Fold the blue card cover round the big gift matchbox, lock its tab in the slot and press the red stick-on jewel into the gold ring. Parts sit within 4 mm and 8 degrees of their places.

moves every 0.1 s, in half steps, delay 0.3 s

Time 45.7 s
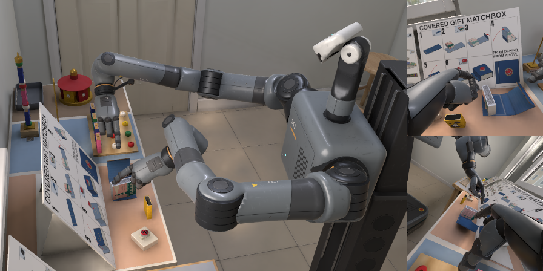C535 R445730561509598481517479404071t517487622i529605624m506544575r487540567e520694594 L468734517470587540582501558000t535423595i530390621m506460564r487462559e521670429

L486510489523504505500
L494504494
hold
hold
hold
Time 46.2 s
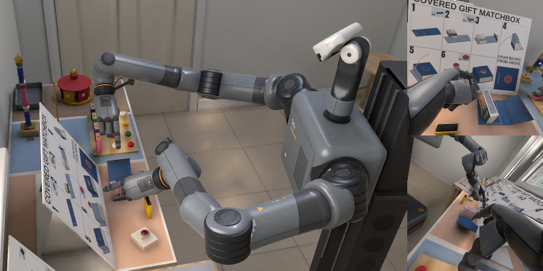C535 R445730561509598481517479404071t517487622i529605624m506544575r487540567e520694594 L463737513468571563585492553000t535423595i530390621m506460564r487462559e526677415

Lt500503504i500501500
Lt499521519i500502501m500499502r500500501
Lt493548530i500503502m500499505r500499503
Lt487574525i499504503m500497508r500499505
Lt486564512m500498507
Lt488546499m500498505r500498504
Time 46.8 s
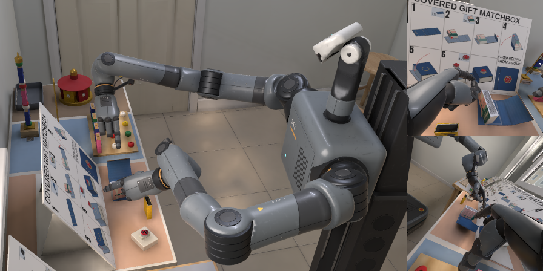C535 R445730561509598481517479404071t517487622i529605624m506544575r487540567e520694594 L463737513468571563584492553000t535433606i529391621m506460565r487462560e526678415

Lt493524495m500498503r500498503
hold
Lt498499500i500501500
L497504506t499493501i499505501
L494510514
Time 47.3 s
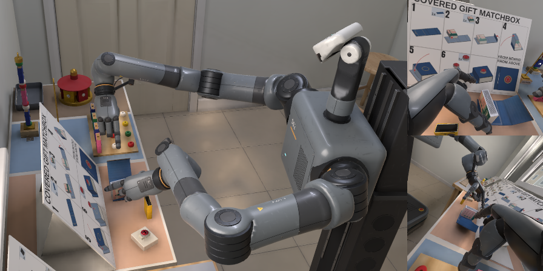C535 R445730561509598481517479404071t517487622i529605624m506544575r487540567e520694594 L463737513468571563584492553068t518510623i529395624m506457574r487460566e526678415

L492518520t500497501i500504501
L490522521t500493501i499509502m500500499r500500499
L490524521t500499500i500504500m500501500r500501500
L492520517t500494501i500506501m500500499r500500499
L493516513t500489501i499510501m500500497r500500497
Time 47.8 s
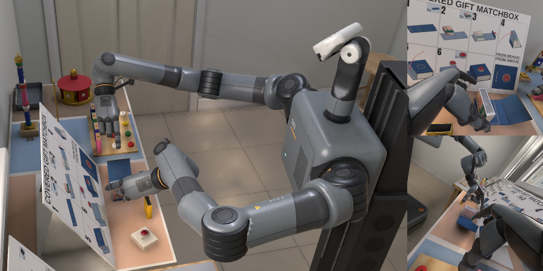C535 R445730561509598481517479404071t517487622i529605624m506544575r487540567e520694594 L462739517468571563584492553060t517505624i528400625m506456575r487459567e525679418

L496512510t500503499i500498499m500500501r500500501
L497506506
Lt500509498i501492498m500500502r500500502
Li500497500
Lt500501500
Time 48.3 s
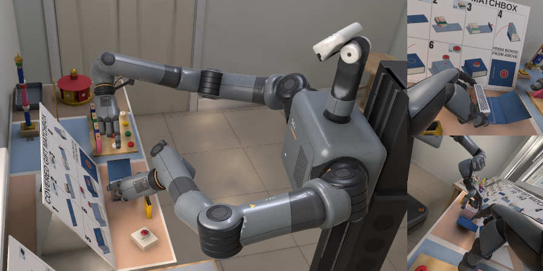C535 R445730561509598481517479404071t517487622i529605624m506544575r487540567e520694594 L460744521468571563584492553050t517498625i528408626m506456574r487460566e523683423

hold
hold
L500498497t500498500
L499498493t500493500i499506500
Lt500488500i499511500
Lt500488500i499511500
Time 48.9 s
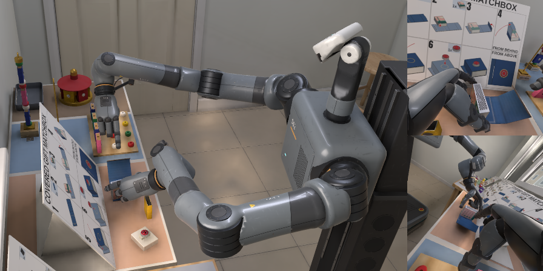C535 R445730561509598481517479404071t517487622i529605624m506544575r487540567e520694594 L460744521468571563584492553058t517504623i528403625m506456575r487460567e523683423

Lt500495500i499509500
Lt500498500i500501500
Lt501494500i500505500m500500498r500500498
Lt501493500m500500497r500500497
Lt501492500i500506500
Lm500500497r500500497
Li499507500m500500497r500500497
Lm500500497
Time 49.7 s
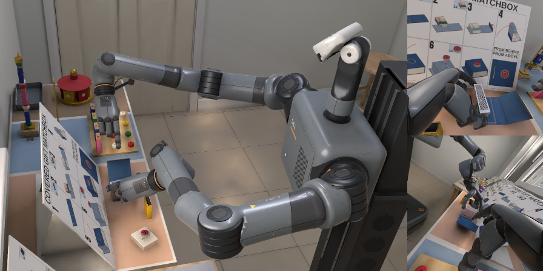C535 R445730561509598481517479404071t517487622i529605624m506544575r487540567e520694594 L459744520468571563584492553045t517495623i527411625m506456573r487460564e523683423

L500498500m500500497r500500497
L500496500
L500492500m500500497r500499498
L500490503493502496500
L499488504486504492500
L496490507477504489500m500499499r500499499
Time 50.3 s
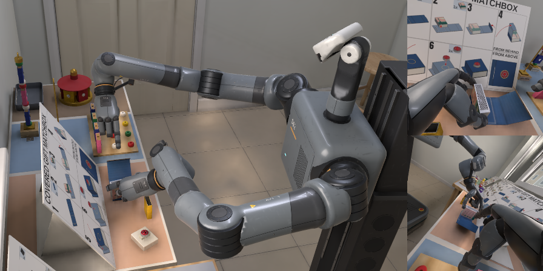C535 R445730561509598481517479404071t517487622i529605624m506544575r487540567e520694594 L459744520468571563584492553044t517495623i527411625m506456568r487460560e523683423

L494492511469506486500
L494492511466506486500
L494492511466506486500
L496494513464508485500
L494496514464508485500
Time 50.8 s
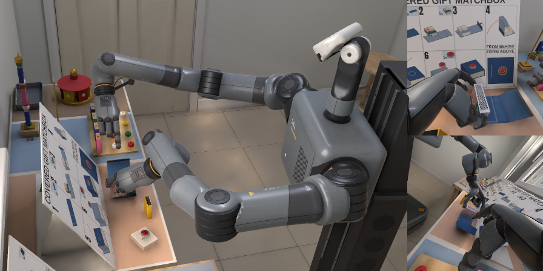C535 R445730561509598481517480404071t517487622i529605624m506544575r487540567e520694594 L459742521477585548586494551045t517495623i527411625m506455565r487458558e521677429

L494498514465506488500
L497498514466506489500
L497500514466506489500
L497502514466506489500
L499504513469506489500
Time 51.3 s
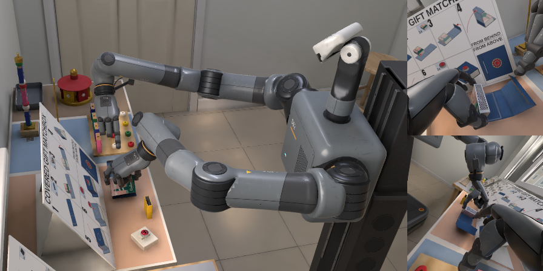C535 R445730561509598481517480404071t517487622i529605624m506544575r487540567e520694594 L458741524492598518589499546045t517495623i527411625m506455565r487458558e518672445

L499506510474504492500
L499504507482504496500
L500502503489502497500
L501502501494502500500
L500500500
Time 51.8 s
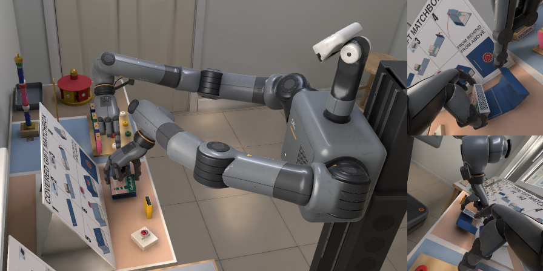C535 R445730561509598481517479404071t517487622i529605624m506544575r487540567e520694594 L458743526502599490591502541045t517495623i527411625m506455565r487458558e520672463

hold
hold
hold
L501502499
L501504496
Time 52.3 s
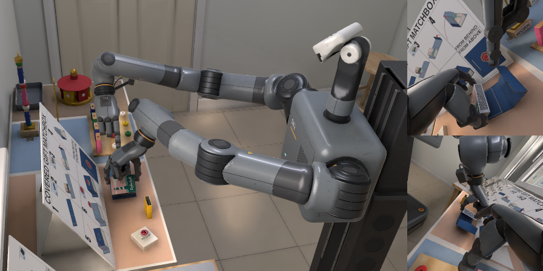C535 R445730561509598481517479404071t517487622i529605624m506544575r487540567e520694594 L458743527502599486592504540045t517495623i527411625m506455565r487458558e520672466

L501506499
L499508504
L497510509
L497512511
L497514511
L497514511
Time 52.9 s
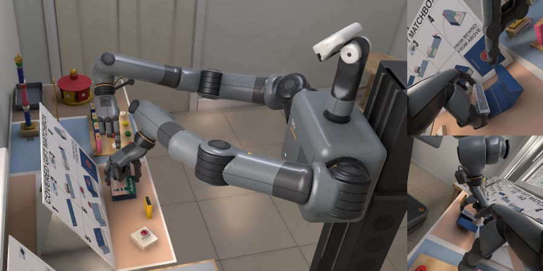C535 R445730561509598481517479404071t517487622i529605624m506544575r487540567e520694594 L458744527502599486592504540045t517495623i527411625m506455565r487458558e521673467

L497514509
L499514507
L499510504
L500506503
L501504501
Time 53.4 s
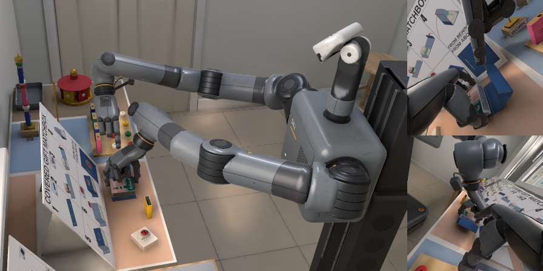C535 R445730561509598481517479404071t517487622i529605624m506544575r487540567e520694594 L457748530502599486592504540045t517495623i527412625m506455565r487458558e522676471

L500502500
hold
hold
hold
Lt501497500i500503500
Lt500501500i500499500
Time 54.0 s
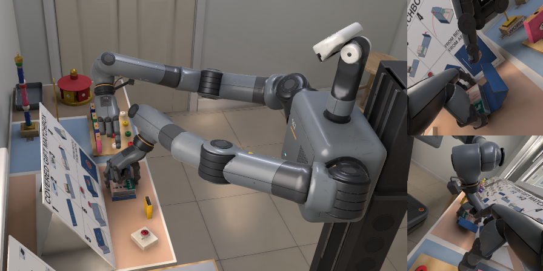C535 R445730561509598481517479404071t517487622i529605624m506544575r487540567e520694594 L457750530502599486592504540044t517494623i527412625m506455565r487458558e522677473

hold
Lt500502500i500499500
Lt500502500i500498500
Lt500503500i500498500
Lt500505500i500495500m500501504r500501503
Li500497500m500500506r500501505
Lm500500506r500501506
Lm500500505r500501505
Lm500501504
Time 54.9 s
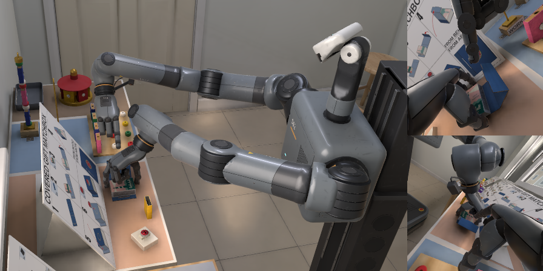C535 R445730561509598481517479404071t517487622i529605624m506544575r487540567e520694594 L457750530502599486592504540052t517499623i528406625m506456567r487459560e522677472

Lr500500502
L500496500
L500494500r500500501
L500480500
L503456500
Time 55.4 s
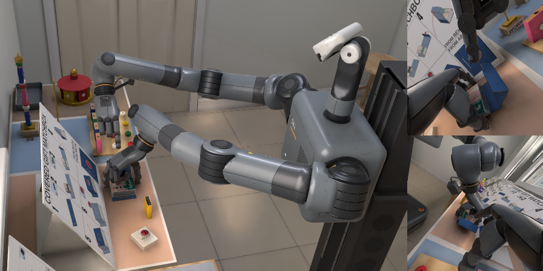C535 R445730561509598481517479404071t517487622i529605624m506544575r487540567e520694594 L457750530502599486592504540054t516501623i528406625m506457574r487460566e522677472

L511454497500492503500
L525476491499478510500
L535496490500470514500
L538504490499468516500e501506504
L537504488499468516500
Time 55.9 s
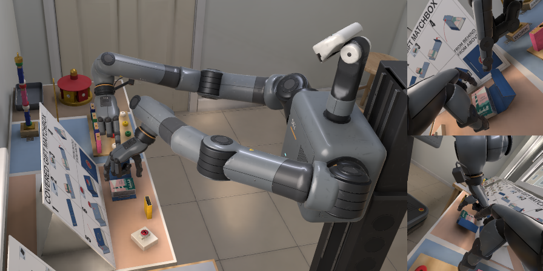C535 R445730561509598481517479404071t517487622i529605624m506544575r487540567e520694594 L458742530501599486589505544054t516501623i528406625m506457574r487460567e522673471

L537506488497468514500
L538506490497468514500
L541506490499468516500
L531504491500474511500
L513502496499488504500
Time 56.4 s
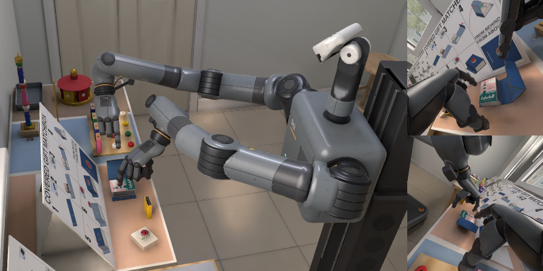C535 R445730561509598481517479404071t517487622i529605624m506544575r487540567e520694594 L468743527491598484570518569054t516501623i528406625m506457574r487460567e522673472

R500500500
hold
hold
Lt505498501i500497500m500500502
Lt532479501i501489497m500497517r500501507
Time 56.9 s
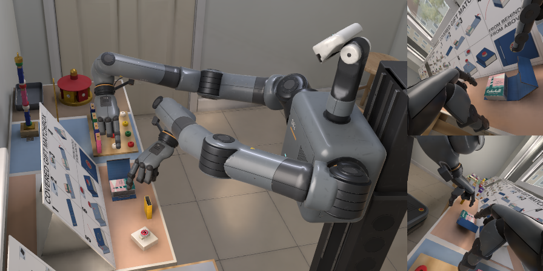C535 R445730561509598481517479404071t517487622i529605624m506544575r487540567e520694594 L473743525486597482558523578054t516501623i528406625m506457574r487460567e523674474

Lt554452488i503468487m500472544r500491533
Lt552428469i505459476m500421543r497450552
Lt519420454i503469480m500401514r492407531
Lt489437460i502484487m500417483r491405497
Li501493493
Lt491490494i500498498m500490491r498479483
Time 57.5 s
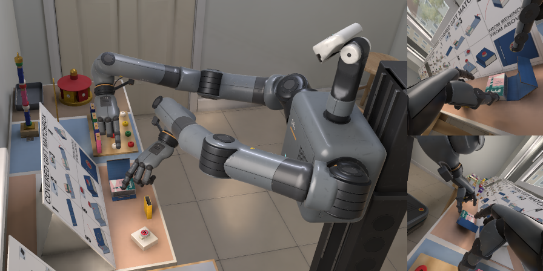C535 R445730561509598481517479404071t517487622i529605624m506544575r487540567e520694594 L473743525486597482558523578040t570460614i531376614m506430619r487451601e523674474

Lt494502506i499504504m500524515r501505504
Lt492511514i498515512m500579518r505553522
Lt483516517i498520514m500605479r509596499
Lt477518514i498519512m500581444r507592458
Lt482511506i499513506r504553443
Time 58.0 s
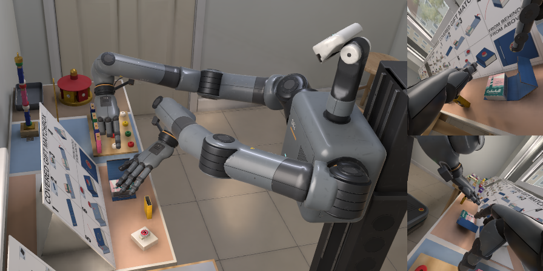C535 R445730561509598481517479404071t517487622i529605624m506544575r487540567e520694594 L473743525486597482558523578025t563400576i533362603m506354609r478358600e523674474

Lt490507502i499505502
Lt497505502i500504501m500500492
Lt499503501i500499498r500500494
L500510500i500497498r500499495
L500528500t498501499i501495497
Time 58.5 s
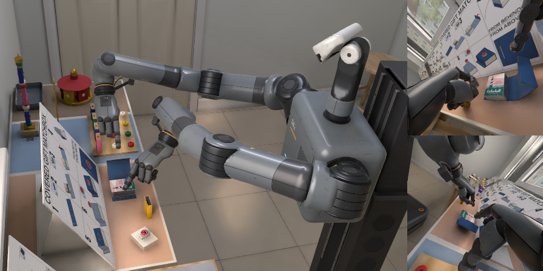C535 R445730561509598481517479404071t517487622i529605624m506544575r487540567e520694594 L473743525486597482558523578000t537419594i529391622m506460567r487463566e523674474

L501542501
L500546500
L500544500
L500534500
L500522500
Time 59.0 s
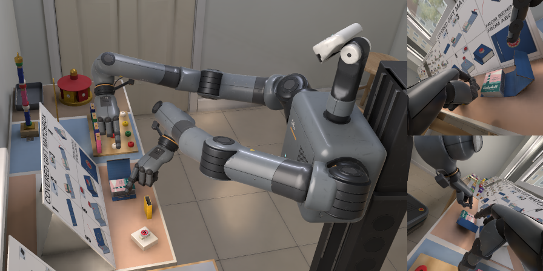C535 R445730561509598481517479404071t517487622i529605624m506544575r487540567e520694594 L473749525486597482558523578000t535423594i529394623m506460565r487462559e524677476

Li500497498
Li500497498
Lt501502504
Lt501503505
L499508499t501504506i500497498
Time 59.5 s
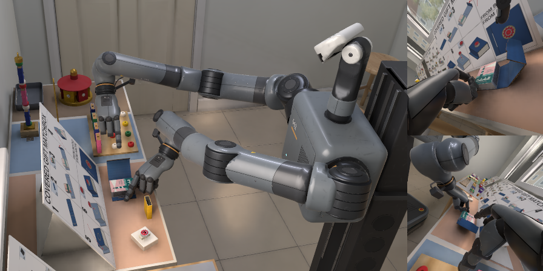C535 R446729561509598481517479404071t517487622i529605624m506544575r487540567e521694594 L473755526485597482558524578000t535421591i529393623m506460565r487462559e525681478

L500504497t501505507i500497497
R503506489496500499500e506502506 L501496499t500505508
R514516469486502497500e516518513 L500490500t500505508
R522522457480502497500 L506488500500504497500i500499499
R525524452479502496500 L513486498500512497500t500503503
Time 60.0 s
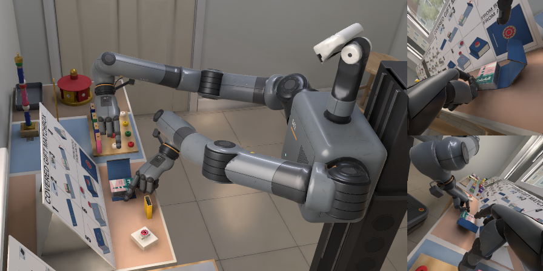C535 R445730561509598480517479404071t517487622i529605624m506544575r487540567e520694594 L473755526485597482558524578000t536421592i529391622m506460565r487462559e525681477

R525522452479502496500 L521490496501520499500t500500498
R525522452479502496500 L531498491500530500500t500498496
R522520457482502499500 L534506488500534500500e483482449
R517514469484500499500 L531514488500536500500e487490453
R510508482 L523514491499528499500t500499499
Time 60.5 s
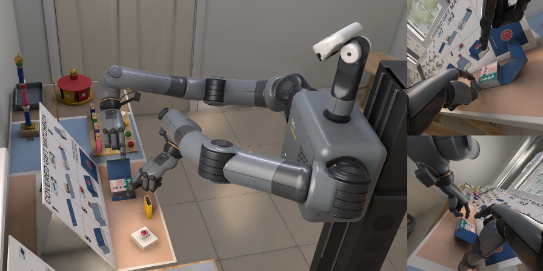C535 R451735548512592463514462409071t517487622i529605624m506544575r487540567e525702597 L477752525484597484567522571000t535425598i530390620m506460565r487462559e523677473

L510506496
hold
L500500500500500500500
hold
hold
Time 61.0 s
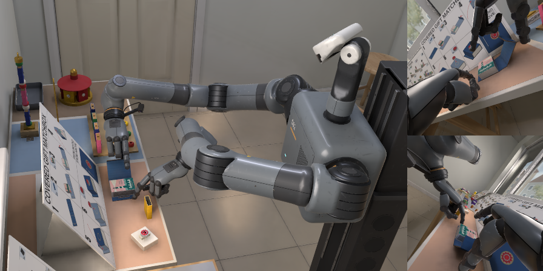C535 R455738542513589455513454412071t517487622i529605624m506544575r487540567e529708597 L482755523481597487581523553000t535423595i530390620m506460565r487462559e520674463

R504500487 L499508499
R505500477 L497516500
R505498477499500499500 L499512501
R505494483
R506490486
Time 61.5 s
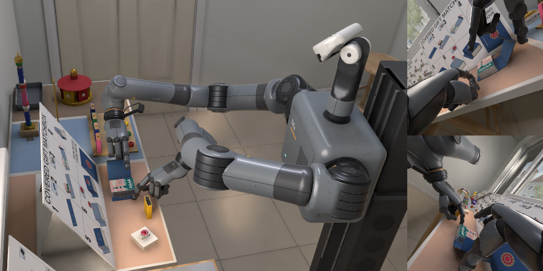C535 R455738540513588455513454412071t517487622i529605624m506544575r487540567e529708597 L482756523481597487581523553000t535423595i530390620m506460565r487462559e520674463

R506486486 Li500501501
R504484484501500501500e500492506
R504484482504500501500
R507486476509500503500
R508488472513500501500
